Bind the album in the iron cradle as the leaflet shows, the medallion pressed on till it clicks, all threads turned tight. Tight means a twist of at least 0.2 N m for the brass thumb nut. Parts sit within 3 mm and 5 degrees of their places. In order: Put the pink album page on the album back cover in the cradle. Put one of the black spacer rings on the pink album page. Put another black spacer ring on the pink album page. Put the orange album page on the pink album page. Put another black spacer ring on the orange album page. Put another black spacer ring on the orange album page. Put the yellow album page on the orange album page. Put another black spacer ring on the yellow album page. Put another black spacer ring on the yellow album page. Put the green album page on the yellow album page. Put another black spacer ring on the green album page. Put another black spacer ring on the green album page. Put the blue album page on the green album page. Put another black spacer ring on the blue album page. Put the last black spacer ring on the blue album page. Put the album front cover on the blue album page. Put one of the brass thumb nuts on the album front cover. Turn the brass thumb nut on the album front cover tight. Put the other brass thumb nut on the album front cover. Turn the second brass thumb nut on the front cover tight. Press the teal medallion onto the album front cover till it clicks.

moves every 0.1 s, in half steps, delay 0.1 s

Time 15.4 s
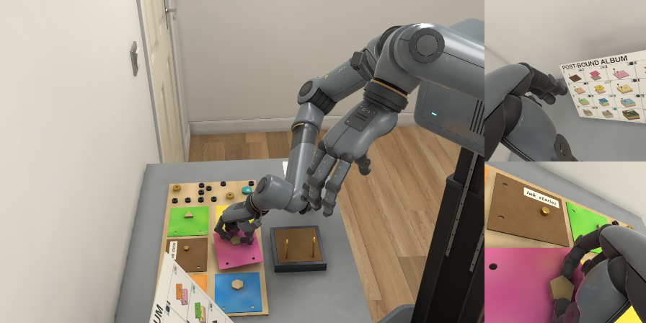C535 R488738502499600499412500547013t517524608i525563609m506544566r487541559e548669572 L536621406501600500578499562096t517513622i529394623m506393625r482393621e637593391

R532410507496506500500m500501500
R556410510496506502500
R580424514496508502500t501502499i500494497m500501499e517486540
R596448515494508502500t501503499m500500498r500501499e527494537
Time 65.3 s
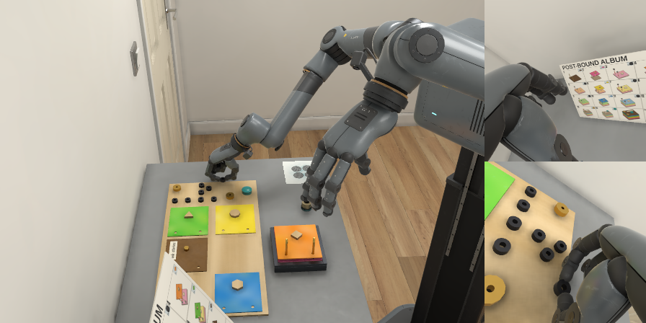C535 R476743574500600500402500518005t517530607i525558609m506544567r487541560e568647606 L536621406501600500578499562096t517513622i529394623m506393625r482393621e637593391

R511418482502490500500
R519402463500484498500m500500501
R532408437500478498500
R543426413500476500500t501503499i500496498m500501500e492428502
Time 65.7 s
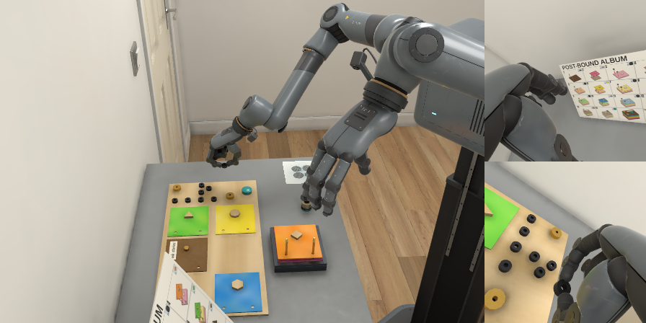C535 R480722566500600500400500506005t517530607i525558609m506544567r487541560e567627611 L536621406501600500578499562096t517513622i529394623m506393625r482393621e637593391

R549452401500474500500m500500499r500501499
R551472392500472498500t501504499i499495498m500500497r500501498
R553488390500470498500t501505498i499494497m500500497e476500487
R555496388500470500500r500501498e469506483 Le502504500
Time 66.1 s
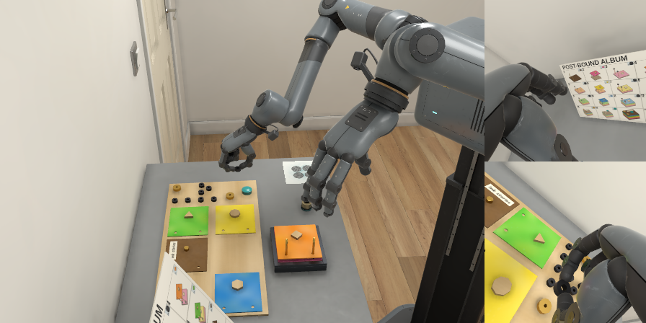C535 R492715543500600501401500485005t517530607i525558609m506544565r487542558e564622609 L536621406501600500578500562096t517513622i529394623m506393625r482393621e637593391

R555500388498470500500
R555498388498470500500
R555498390498472498500
R555498390498474498500
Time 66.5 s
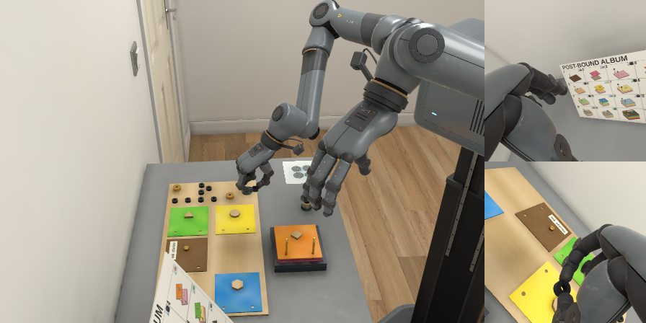C535 R504715518500600500407500464005t516530607i525558609m506545564r486543557e557631605 L536621406501600500578500562096t517513622i529394623m506393625r482393621e637593391

R555498388500476500500
R555498388500478500500t502503499i500496498
R551500394498482500500e474576447
R545506409498486500500t501502499i500497498r500499500
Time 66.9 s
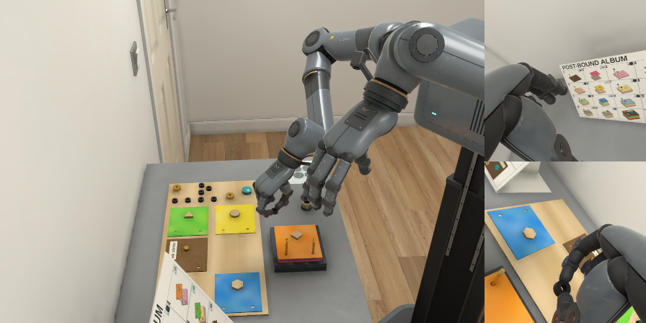C535 R515715495500600500414500450005t517530607i525558609m506545564r486543557e552649595 L536621406501600500578500562096t517513622i529394623m506393625r482393621e637593391

R530514439500492500500i500496498m500500501r500499501
R517522469i500497498
R506516492m500500502
Rr500500502
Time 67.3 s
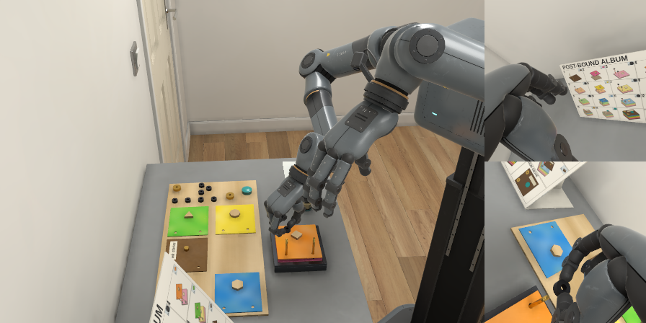C535 R520719486500600501415500447005t517530607i525558609m506545565r487542558e551657588 L536621406501600500578499562096t517513622i529394623m506393625r482393621e637593391

Ri500497499m500500502
hold
R500502500
R498512500
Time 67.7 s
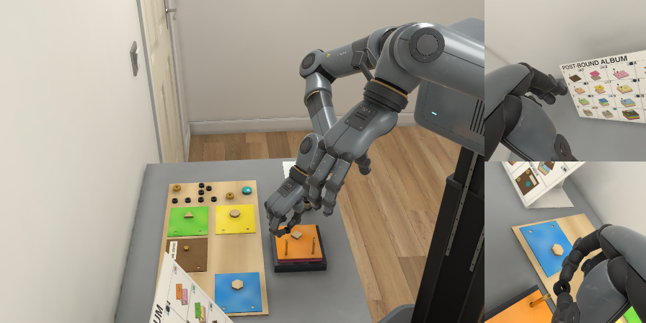C535 R520719486500600500415500447005t517530607i525558609m506545567r487542559e551657589 L536621406501600500578499562096t517513622i529394623m506393625r482393621e637593391

R498522500
R500524500
R500522500
R500518500
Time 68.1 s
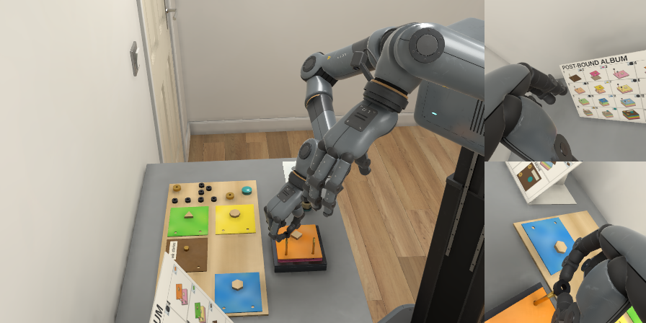C535 R519724486500600500415500447005t517530607i525558609m506545567r487542559e552659588 L536621406501600500578499562096t517513622i529394623m506393625r482393621e637593391

R500512500
R500512500
R500512500
R500516500
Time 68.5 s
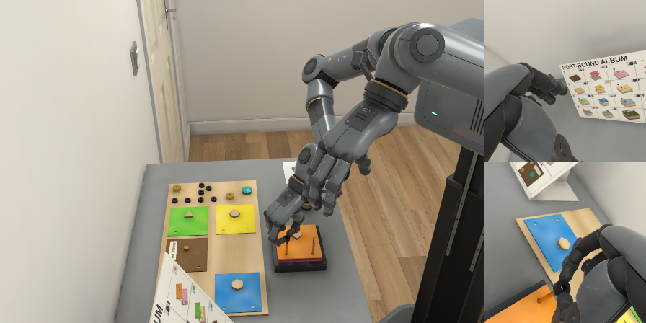C535 R519727486500600500415500447005t517530607i525558609m506545567r487542559e553661587 L536621406501600500578499562096t517513622i529394623m506393625r482393621e637593391

R500520500
R500526500
R500530500
R500534500
